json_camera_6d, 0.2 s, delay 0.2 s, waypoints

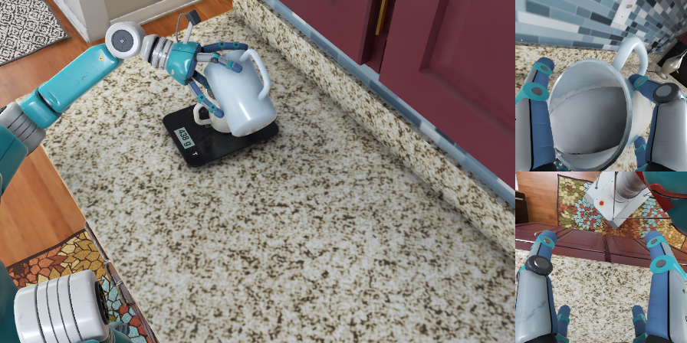R -176 264 667, 1 62 78, 2 -78 62, 126, tips 0 -73 123, 72 0 123, 0 72 123, -72 0 123. L -51 -180 1067, 93 34 11, 20 -26 -94, 88, tips 0 50 123, 75 0 122, 0 -51 123, -76 0 121. Camera 898, -1 -62 -78
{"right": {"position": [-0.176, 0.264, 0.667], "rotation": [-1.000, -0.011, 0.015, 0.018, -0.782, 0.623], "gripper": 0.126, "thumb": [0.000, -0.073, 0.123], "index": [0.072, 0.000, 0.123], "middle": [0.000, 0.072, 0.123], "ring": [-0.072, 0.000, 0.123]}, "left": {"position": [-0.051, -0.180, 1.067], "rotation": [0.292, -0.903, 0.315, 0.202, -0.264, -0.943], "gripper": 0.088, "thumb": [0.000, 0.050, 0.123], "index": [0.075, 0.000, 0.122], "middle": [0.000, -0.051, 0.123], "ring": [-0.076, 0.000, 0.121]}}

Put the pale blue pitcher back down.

{"right": {"position": [-0.177, 0.264, 0.666], "rotation": [-1.000, -0.010, 0.016, 0.018, -0.783, 0.622], "gripper": 0.126, "thumb": [0.000, -0.073, 0.123], "index": [0.072, 0.000, 0.123], "middle": [0.000, 0.072, 0.123], "ring": [-0.072, 0.000, 0.123]}, "left": {"position": [-0.051, -0.181, 1.065], "rotation": [0.292, -0.906, 0.306, 0.202, -0.255, -0.946], "gripper": 0.073, "thumb": [0.000, 0.021, 0.117], "index": [0.075, 0.000, 0.122], "middle": [0.000, -0.005, 0.108], "ring": [-0.075, 0.000, 0.122]}}
